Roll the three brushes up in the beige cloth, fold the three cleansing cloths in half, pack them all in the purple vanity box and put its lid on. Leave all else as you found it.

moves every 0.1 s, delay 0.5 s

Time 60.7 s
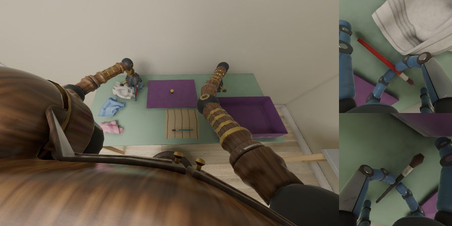C564 R595715410500600500404500527008t500486663i621500674m500514663r379500674e548621319 L423715421500600500400500501007t500513663i629500671m500486663r376500674e377616331 E517563

R487496494500503500500 L504493489500501500500
R486497493500504500500 L504495489
R483498491500505500500 L504497488500502500500
R481498488500506500500 L504498488
R479498486499506500500 L504498487499502500500
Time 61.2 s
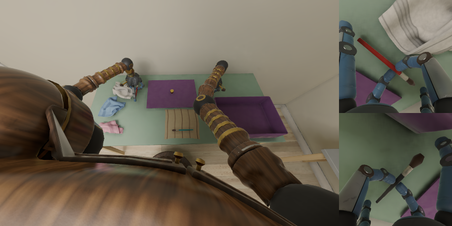C564 R591711410500600500404500528008t500486663i621500674m500514663r379500674e543622318 L424712418500600500400500502007t500513663i629500671m500486663r379500675e375616329 E517563

R477498484499507500500e479503491 L504498486499503500500
R477500483500507501500e477503489 L505498485500503500500
R478499482500507500500 L505498484500503500500
R480499482499507500500 L504498483500503500500e495499495
R482499482499507500500 L505499483500503500500
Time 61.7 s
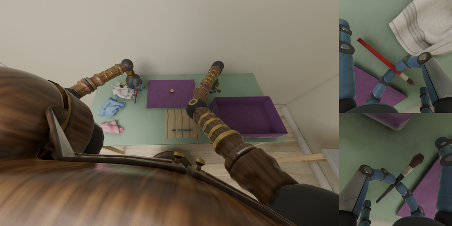C564 R582709406501600500407500536008t500486663i621500674m500514663r379500674e533625314 L426710412500600500400500504007t500513663i632500669m500486663r379500675e372616325 E517563

R484499482499507500500 L504499483500503500500
R485500482500507500500 L505499482499503500500
R485500481500508501500 L505498481499503499500
R485499481499508501500e484501488 L505498480500503499500t500497498
R486499480499508500500e484500488 L505499480500503500500
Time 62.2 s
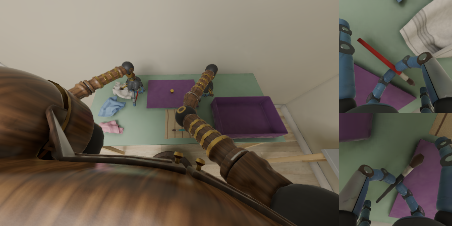C564 R570709398500600500412500548008t500486663i621500674m500514663r379500674e520628306 L429709405500600500400500510007t500513663i632500669m500486663r379500675e369617322 E517563

R486499480499508500500 L505499481500504500500
R487500479499508500500 L504499481499504500500
R487500479500508500500 L504499481499503500500
R487500478500508500500 L504499481500503500500
R486500478499508500500e485500485 L505498480500504500500
